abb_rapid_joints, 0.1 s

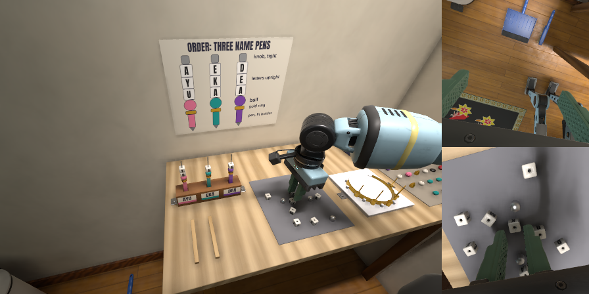R joints 131 64 -105 111 91 -83 -39, 478 -341 50, -1 0 -100, 100 -9 -1, 21. L joints -1 125 42 98 119 -89 30, 489 381 245, 0 0 -100, 0 -100 0, 110. Torso joints 329. Base. Head -18 36. Camera 222 -27 465, 77 -25 -59, -31 -95 0
T_ROB_R: MoveAbsJ [130.7,64.2,-104.6,110.8,91.2,-82.5,-38.8], vmax, fine, tool0;
T_ROB_R: g_MoveTo 21.3;
T_ROB_L: MoveAbsJ [-1.0,125.0,42.4,98.3,118.9,-89.2,30.1], vmax, fine, tool0;
T_ROB_L: g_MoveTo 110.0;
Set_torso [329.2];
Set_base [0.0,0.0,0.0];
Set_head [-18.0,36.1];

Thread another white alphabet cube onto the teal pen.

T_ROB_R: MoveAbsJ [130.3,64.1,-104.7,110.8,90.9,-82.1,-38.9], vmax, fine, tool0;
